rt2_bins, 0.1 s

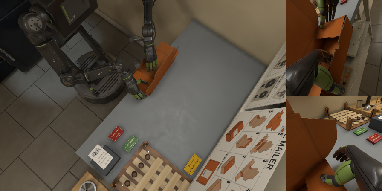R 585 -55 869, 43 46 -78, 65 -76 -9, 61, tips 32 9 123, 21 86 125, 4 85 125, -12 86 122, -28 87 110. L 473 127 820, -2 3 -100, -74 67 4, 91, tips 15 5 124, 21 -103 125, 5 -100 125, -13 -103 122, -28 -102 103. Base. Camera 801 -404 1982, -17 27 -95, 80 60 3

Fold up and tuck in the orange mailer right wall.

0 128 128 128 128 128 128 79 127 128 128 128 128 128 128 128 128 128 128 128 128 128 128 128 128 128 128 128 128 1 128 128 128 128 128 128 128 128 128 128 128 128 128 128 128 128 128 128
